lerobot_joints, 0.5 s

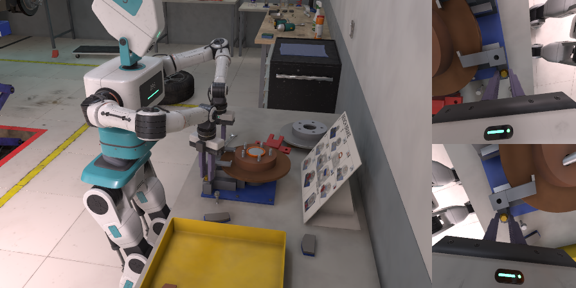R joints 102 31 -107 112 -85 76 8, 399 -106 81, 0 -1 -100, 94 -34 0, 26. L joints 107 36 -113 118 -84 72 -8, 377 129 81, 0 0 -100, -100 -5 0, 26. Torso joints 356. Base. Camera 797 -1351 909, -25 85 -47, 96 28 0
{"right_j1.pos": 101.6, "right_j2.pos": 31.3, "right_j3.pos": -107.3, "right_j4.pos": 111.7, "right_j5.pos": -84.9, "right_j6.pos": 76.4, "right_j7.pos": 8.4, "right_grip.pos": 20, "left_j1.pos": 106.8, "left_j2.pos": 35.6, "left_j3.pos": -113.0, "left_j4.pos": 118.3, "left_j5.pos": -83.7, "left_j6.pos": 72.3, "left_j7.pos": -8.4, "left_grip.pos": 20, "t1.pos": 356.1, "forward.pos": 0.0, "left.pos": 0.0, "turn_left.pos": 0.0}

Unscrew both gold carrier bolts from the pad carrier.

{"right_j1.pos": 103.2, "right_j2.pos": 31.2, "right_j3.pos": -109.1, "right_j4.pos": 111.8, "right_j5.pos": -83.7, "right_j6.pos": 74.6, "right_j7.pos": 74.5, "right_grip.pos": 20, "left_j1.pos": 105.3, "left_j2.pos": 36.1, "left_j3.pos": -111.1, "left_j4.pos": 118.4, "left_j5.pos": -84.5, "left_j6.pos": 73.8, "left_j7.pos": -74.2, "left_grip.pos": 20, "t1.pos": 355.6, "forward.pos": 0.0, "left.pos": 0.0, "turn_left.pos": 0.0}
